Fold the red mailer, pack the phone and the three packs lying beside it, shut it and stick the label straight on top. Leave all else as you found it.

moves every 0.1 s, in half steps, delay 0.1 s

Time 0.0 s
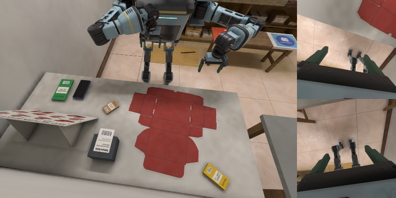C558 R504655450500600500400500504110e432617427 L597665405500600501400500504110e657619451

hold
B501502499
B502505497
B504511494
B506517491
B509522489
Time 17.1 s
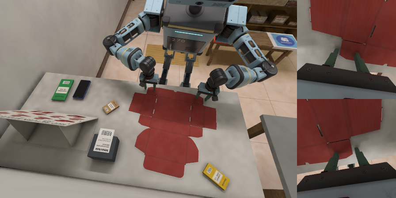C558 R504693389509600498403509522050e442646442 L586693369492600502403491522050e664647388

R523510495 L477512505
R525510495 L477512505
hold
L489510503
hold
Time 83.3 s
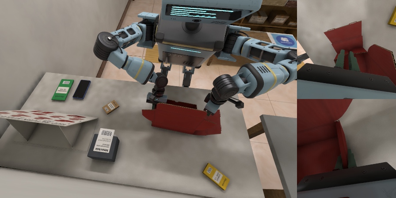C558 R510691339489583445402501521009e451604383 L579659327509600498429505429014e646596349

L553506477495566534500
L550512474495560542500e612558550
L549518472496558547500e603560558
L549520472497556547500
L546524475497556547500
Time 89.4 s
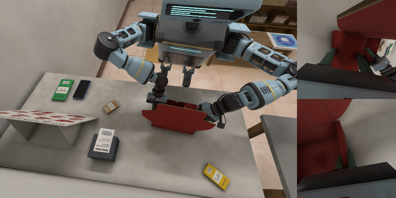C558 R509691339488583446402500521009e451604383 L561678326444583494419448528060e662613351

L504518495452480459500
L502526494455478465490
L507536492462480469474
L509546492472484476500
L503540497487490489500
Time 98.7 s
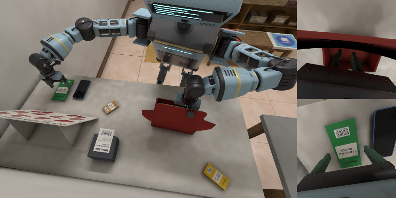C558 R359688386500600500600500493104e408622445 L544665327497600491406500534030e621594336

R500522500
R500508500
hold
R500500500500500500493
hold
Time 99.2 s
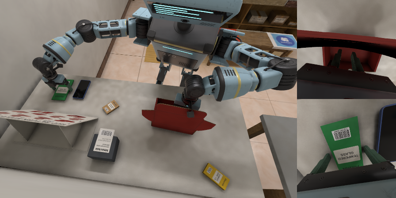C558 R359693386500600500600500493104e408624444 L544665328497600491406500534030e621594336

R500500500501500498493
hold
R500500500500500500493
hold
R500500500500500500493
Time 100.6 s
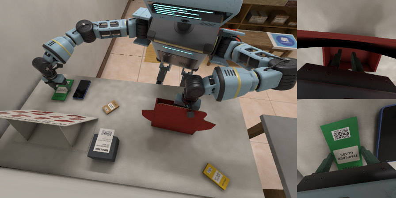C558 R359693386500600500600500493084e408624444 L544665328497600491406500534030e621594336

hold
R500462500 L549498511508480501540
R504428499500496500500 L596494522515458500540
R530434491501480503500 L619494523518448504540e622534524
R557466480503462505500 L617500514519444506529e628546534
R590486468503448505500 L615510495518440508500e627546549
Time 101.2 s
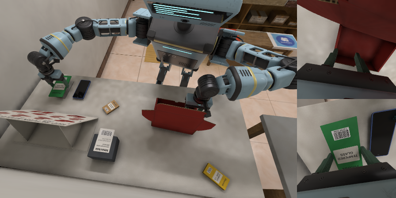C558 R361682386500600500600500500084e408620446 L560664331496600499401497510059e637598339

R618490460503440505500e499486523 L608512476517438512500e618558557
R627488459503438505500 L595518453512436514500e596562554
R625488458504440506500 L582524427508436513500
R618488460504446506500 L557526407504446508500
R619488462503452505500 L534524393501456504500
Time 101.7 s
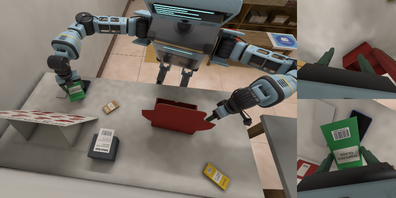C558 R391678376493600501586506551084e408617451 L587668322482598507413488452074e665612353

R621486463501456504500 L515520387498464499500
R623486464503458505500e509476459 L500516382497472495500
R618486464503464505500 L488512381497480491500e427484447
R620484465503468505500 L481508381497486489500e409484442
R613484469501474503500 L474504391498490487500e400490445
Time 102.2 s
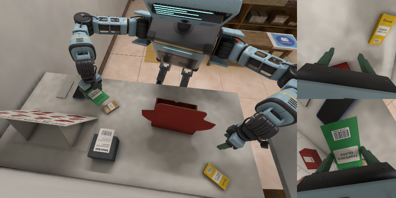C558 R423675366487599499558508581084e410612441 L591673292483598501432489427074e656613345

R610486472501478503500 L472500397499494485500
R593490477501484503500 L473498414499498485500
R573492481501488503500 L475498433498500487500
R559492485500492500500 L478496445497502489500
R557492487500492500500 L479494447499502489500
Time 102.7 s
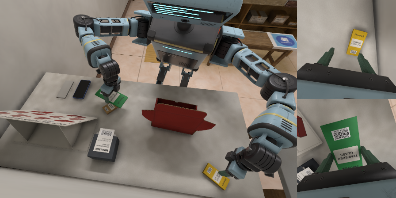C558 R450671359484599498542509591084e416607425 L586674267495600501436497423074e629613332

R573490483500492500500 L482498458
R598488477502492501500 L487500481499502496500
R620486471502490501500e559478420
R627488471501492498500e570480418
R625490471501494496500e575484423
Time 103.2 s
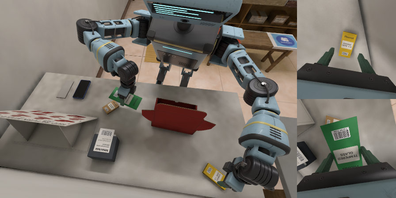C558 R472669354484599498534508594084e427603409 L583673259500600501435501424074e613616330

R624494472502494494500e580490427
R624494472502494494500
R624496472502494492500
R624500472501492490500
R624502472502492488500
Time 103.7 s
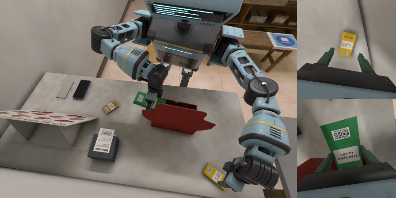C558 R506667346488599499530505595084e449601389 L583673259500600500435501424074e613616330

R622504472502490488500e589514457
R623508470500488485500e592516462
R595506478500490487500
R543502489
R508500496
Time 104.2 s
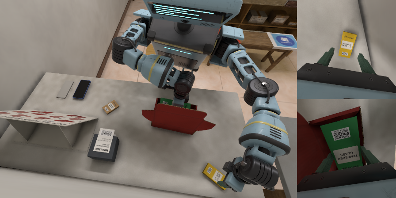C558 R538668339499600500521500598084e472605378 L583673259500600500435500424074e613616330

hold
hold
R498536493
R495570488
R497582491 L501500498
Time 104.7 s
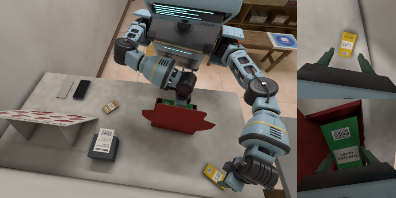C558 R539671338500600499521501598084e473607378 L583673259500600500435500424074e613616330

R499570496
R500560500
R500550500
R500540500
R500530500500500500513
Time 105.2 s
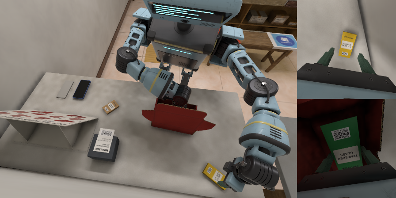C558 R539689337500600500521500598084e474617376 L583673259500600500435500424074e613616330

R500516500
hold
hold
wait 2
R500436500
R500376500
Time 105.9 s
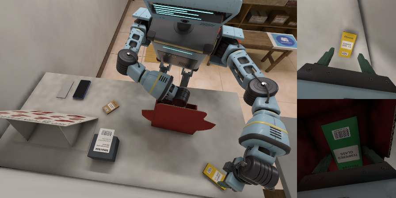C558 R539693337500600500521500598097e474620376 L583673259500600500435500424074e613616329

R499376502e501428511
R494414504502502501493
R462454513502512501500
R425484524500522500500
R397500534500528500500
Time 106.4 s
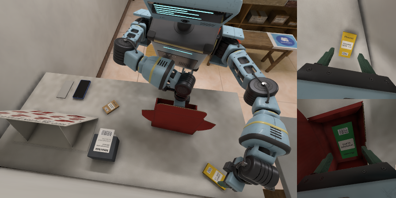C558 R536668338500600500524500597090e470606379 L583673259500600500435500424074e613616330

R387504537500532500500
R385504539500534500500 L500500500
R385504539502534501500e402494565
R385504539502532501500e410494570
R385504539502532501500e415500576
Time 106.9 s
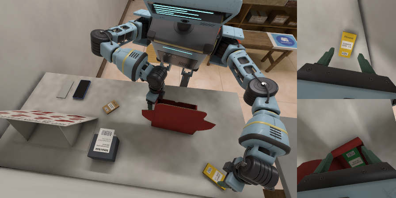C558 R506669348500600499552500586090e443604392 L583673259500600500435500424074e613616329

R383506538502534501500e419506581
R383504538500534500500e426506588
R385504539500532500500
R385502539502532501500
R385504539502534501500
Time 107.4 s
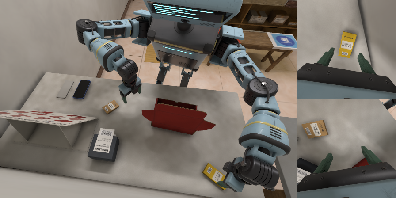C558 R474670359501600499575500566090e422606415 L583673259500600500435500424074e613616329

R385504539500534500500e459516590
R384504541500532500500e467512590
R382504540501532503500
R383504538501534503500
R385502537500534500500
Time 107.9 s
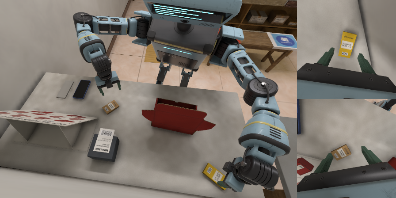C558 R443671369500600500592500540090e411611440 L583673259500600500435501424074e613616329

R385504539500534500500
R384504541500532500500e493518561
R385504539500532500500e497512549
R385502539500534500500e499512544
R385504539501534503500e499512529
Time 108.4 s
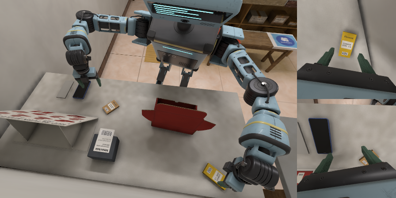C558 R412672380501600500600499509090e408616457 L583673259500600500435500424074e613616330

R392504537501530503500e500510521
R432502522500518500500e501502511
R477500507500506500500e501498504
hold
hold
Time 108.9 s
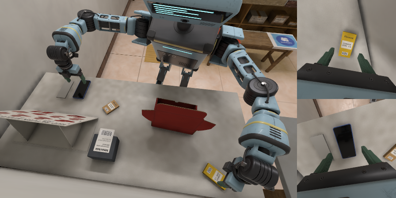C558 R390673387501600500599499488090e408618462 L583673259500600500435500424074e613616330

hold
hold
R498536499
R494572500
R493578502
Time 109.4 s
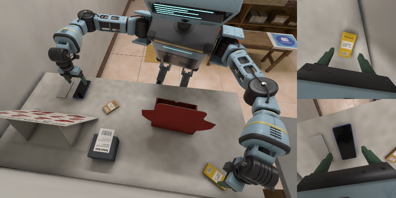C558 R390678387500600500599500488090e408619462 L583673259500600500435500424074e613616330

R496562501
R500550500
R501540498
R500522500
hold
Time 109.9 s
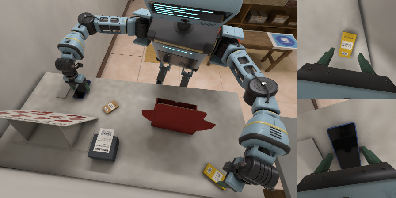C558 R390693387500600500599500488090e408622460 L583673259500600500435500424074e613616330

R500500500
R500500500499502502493
hold
R500500500500500500493
R500500500500500500493
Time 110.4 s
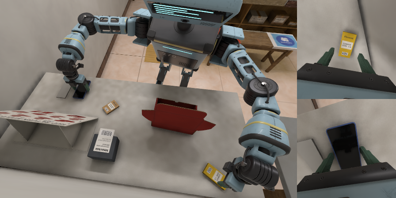C558 R390693387500600500599500488082e408622461 L583673259500600500435500424074e613616330

hold
R500500500500500500493
hold
R500500500500500500493
hold
hold
R500500500500500500504
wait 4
L496536501
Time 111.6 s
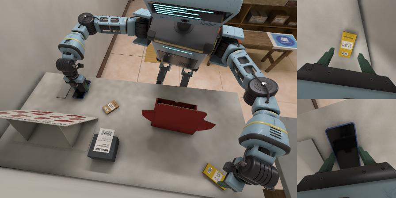C558 R390693387500600500599500488071e408622461 L583673259500600500435500424074e613616330

L494572500
L496578499
L498562499
L498550499
L500540500
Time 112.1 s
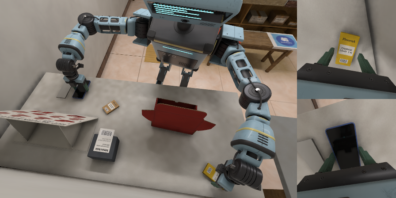C558 R390693387500600500599500488071e408622461 L582689259500600501435501424074e612623329

L500522500
hold
hold
L500500500500500500493
hold
L500500500500500500493
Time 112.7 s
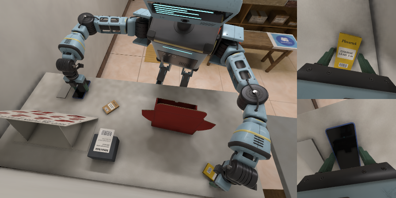C558 R390693387500600500599500488071e408622461 L582693259500600500435500424069e611626329

hold
L500500500500500500493
hold
L500500500500500500493
hold
